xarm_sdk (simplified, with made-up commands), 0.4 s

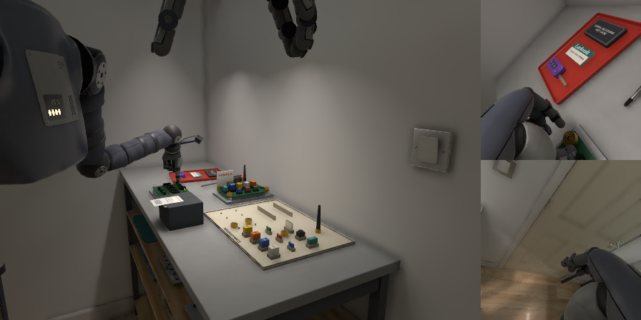R 400 -270 454, 0 0 -100, 100 0 0, 96, tips 15 -12 123, 21 106 124, 4 106 125, -13 107 122, -28 104 102. L 212 748 54, 1 0 -100, 17 -99 0, 15, tips 16 -26 124, 15 -68 125, 6 -44 74, -10 -40 66, -21 -40 59. Base. Camera 390 -574 414, 6 97 -21, 100 -6 0
right.set_servo_cartesian([399.6, -270.1, 453.7, 180.0, 0.0, 90.0])
right.set_gripper_position(850)
right.move_thumb(15.0, -12.1, 123.1)
right.move_index(21.1, 105.6, 124.2)
right.move_middle(4.0, 106.3, 125.3)
right.move_ring(-12.5, 106.7, 121.6)
right.move_little(-28.1, 104.4, 102.2)
left.set_servo_cartesian([212.3, 747.6, 53.6, -179.9, -0.6, 9.8])
left.set_gripper_position(134)
left.move_thumb(15.6, -25.7, 124.2)
left.move_index(15.0, -68.1, 124.9)
left.move_middle(6.4, -43.7, 74.3)
left.move_ring(-10.0, -40.0, 66.0)
left.move_little(-21.3, -39.5, 59.1)
base.move(0.0, 0.0, 0.0)

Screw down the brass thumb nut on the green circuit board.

right.set_servo_cartesian([399.8, -269.8, 453.6, 180.0, 0.0, 90.0])
left.set_servo_cartesian([211.4, 747.5, 52.1, -180.3, 0.0, 55.9])
left.set_gripper_position(130)
left.move_thumb(15.4, -25.6, 124.2)
left.move_index(14.8, -67.8, 124.9)
left.move_middle(6.2, -43.5, 74.1)
left.move_ring(-10.0, -39.9, 66.0)
left.move_little(-21.0, -39.5, 59.1)
